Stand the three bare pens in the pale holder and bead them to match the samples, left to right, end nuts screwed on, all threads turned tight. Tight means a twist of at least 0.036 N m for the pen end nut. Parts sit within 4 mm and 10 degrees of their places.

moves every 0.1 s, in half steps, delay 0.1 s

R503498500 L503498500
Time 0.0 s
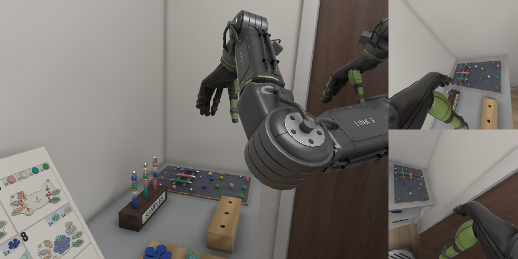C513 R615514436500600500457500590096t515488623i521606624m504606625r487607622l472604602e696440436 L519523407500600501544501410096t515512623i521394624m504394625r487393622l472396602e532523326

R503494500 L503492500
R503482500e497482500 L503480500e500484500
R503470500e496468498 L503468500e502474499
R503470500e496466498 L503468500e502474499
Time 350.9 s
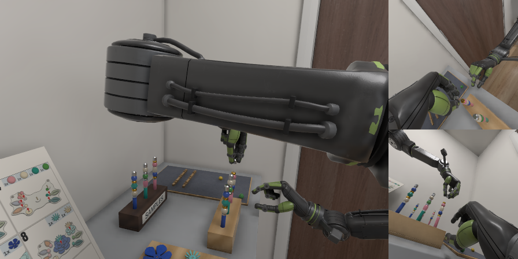C513 R550586411406526520478405522015t515526625i515568625m507543574r490540566l478539560e660570363 L528554409500600500440500420004t515464624i524444626m507445625r490458559l479460554e485502322

L506522491510500503500
L505514496
L504510499
L504508499
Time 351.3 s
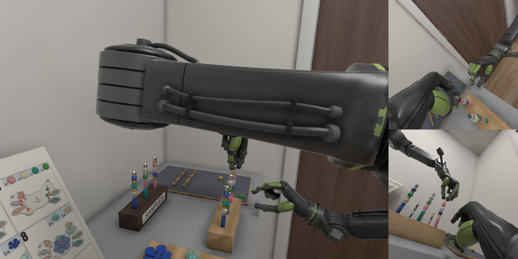C513 R549586411406526520478405522015t515526625i515568625m507543574r490540566l478539560e660570363 L529559408498600506440504420004t515464624i524444626m507445625r490458559l479460554e484504320

L502504499
L503502498
hold
L503498498
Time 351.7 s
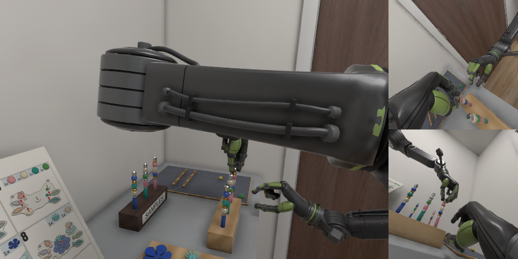C513 R549586411406526520478405522015t515526625i515568625m507543574r490540566l478539560e660570363 L529561409498600506440504420004t515464624i524444626m507445625r490458559l479460554e484505320

Lt502496499m499501499
hold
Lm500501500r500500501
L503494498l500500501
L503490498
hold
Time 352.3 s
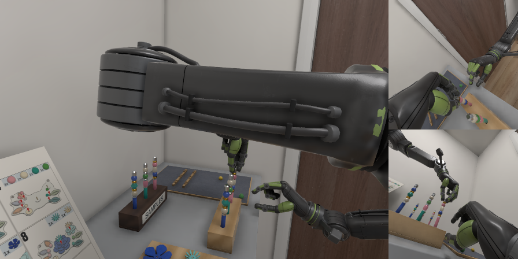C513 R549586411406526520478405522015t515526625i515568625m507543574r490540566l478539560e660570363 L529561408498600506440503420005t515464624i524444626m506445626r490458560l479460555e484504320

hold
Lt501495499m500502499
Lt501494499r500500499l501500499
hold
hold
Lr500500499
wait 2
L503498498
L503502498
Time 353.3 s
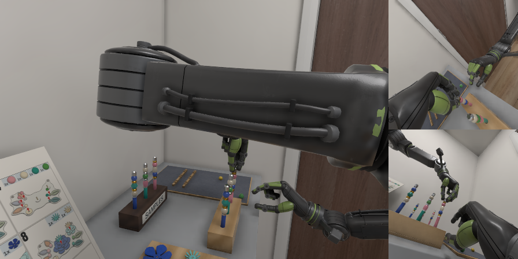C513 R550586411406526520478405522015t515526625i515568625m507543574r490540566l478539560e660570363 L529560408498600506440504420005t515464625i524444626m507445626r490458559l479460554e484504320

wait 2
Lt500496499i499503499
Lt500499500i500501500m500501500
Lt500501500i500499500m500499500
Lt500503500i500497500m500496500
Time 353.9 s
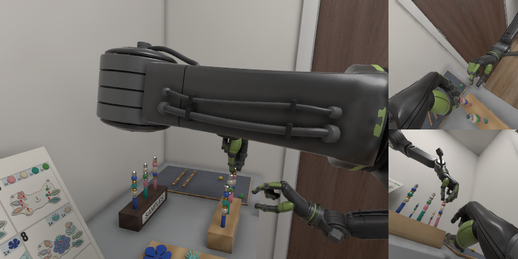C513 R550586411406526520478405522015t515526625i515568625m507543574r490540566l478539560e660570363 L529560408498600506440504420006t515465625i524443626m507445626r490458559l479460554e484504320

Lt500505500i500494500m500494500
Lt500508500i500492500m500490500r500500502l500500502
Lt500505500i500494500m500493500r500500503l500500503
Lt500502500i500497500m500497500r500500504l500500503
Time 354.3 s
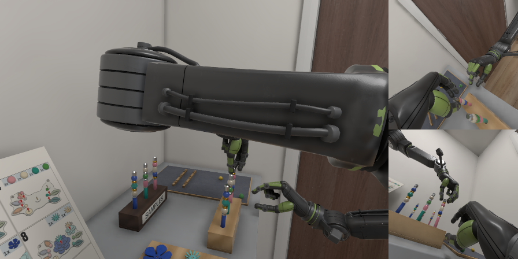C513 R549586411406526520478405522015t515526625i515568625m507543574r490540566l478539560e660570363 L529561408498600506440503420019t515471625i524437626m507437626r490458560l479460555e484505320

Lr500500502l500500503
L502496499r500500502
Li500501500r500500502
hold
L503494498r500501501l500501501
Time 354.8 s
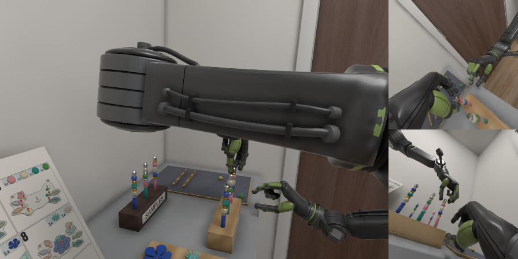C513 R550586411406526520478405522015t515526625i515568625m507543574r490540566l478539560e660570363 L529561408498600506440504420021t515472625i524436626m507436626r490458564l478460558e484505320

L503490498r500501501
L502484499
L503474500494500499500e507484513
L503468500488500497500l501500500
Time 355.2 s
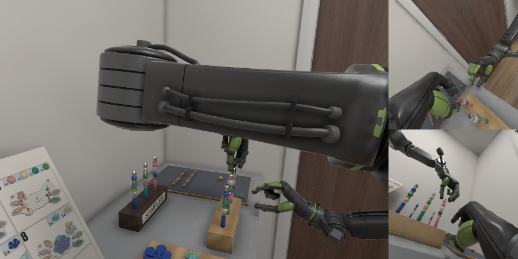C513 R550586411406526520478405522015t515526625i515568625m507543574r490540566l478539560e660570363 L529559408498600506440504420021t515472625i524436626m507436626r490459565l478461559e484504319

L503472500
L503480498
L502486499
hold
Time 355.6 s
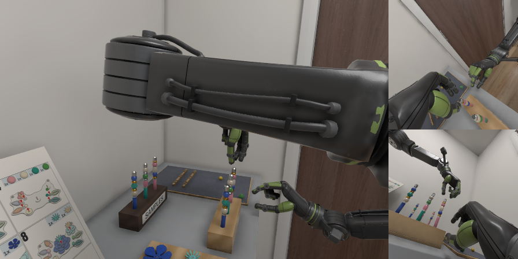C513 R550586411406526520478405522015t515526625i515568625m507543574r490540566l478539560e660570363 L529553409500600501440500420021t515472625i524436626m507436626r490459565l479461559e485501321

hold
hold
R500492493503494490500 L497488472500488500500
R495486486506488481500 L489480447498476501500
R492480481511484475500 L483478428500470500500
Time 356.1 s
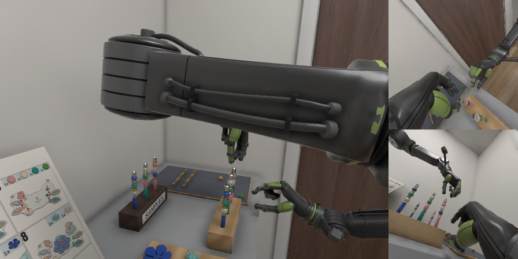C513 R549586411406529519475405521015t515526625i515568625m507543574r490540566l478539560e661569364 L528553407500600500443500418021t515472625i524436626m507436626r490459566l479461559e484501319

R492480479513482471500 L481484420500466500500
R493480480514482472500 L481496415500464500500
R492482481516482474500 L483506421498466501500
R490484480518482474500 L487512438497474500500
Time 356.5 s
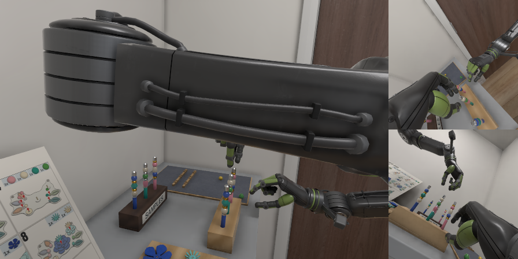C513 R547584407411544511457410510015t515526625i515568625m507543574r490540566l478539560e666561373 L524550392500600501462500408021t515472625i524436626m507436626r490459566l479461559e479501301

R490484480521482475500 L490512455499478498500
R489484478522480476500 L497506475498466501500
R489484478524480478500 L501500492500450503500
R491484477524482482500 L503498500501432502500e504486536
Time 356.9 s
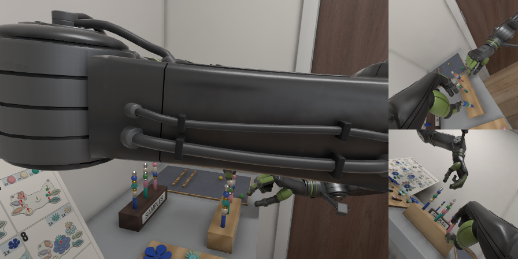C513 R545581402421561507439422488015t515526625i515568625m507543574r490540566l478539560e665548382 L521553380500600500487500401021t515472625i524436626m507436626r490459566l479461559e478504291

R492486476525482484500 L503498500500416500500
R491488474527482486500 L504496499500408500500e513470577
R490490475528482484500 L504496499501406502500
R488490474531482488500 L502494499500406503500
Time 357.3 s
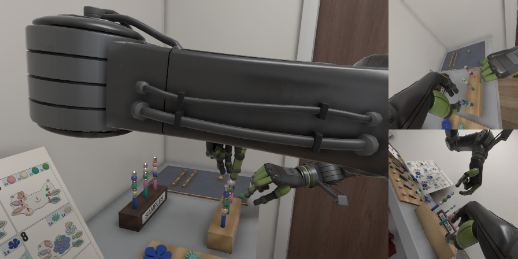C513 R542579398428569510432435465015t515526625i515568625m507543574r490540566l478539560e661536387 L521553380501600499544499410021t515472625i524436626m507436626r490459566l479461559e479500302

R490488475530482491500 L502496499500406503500
R490494473530482493500 L504500499498404501500e541474594
R491494474531482495500 L504498499498406501500e550448582
R492494471533482498500 L503496498500404503500e563424573
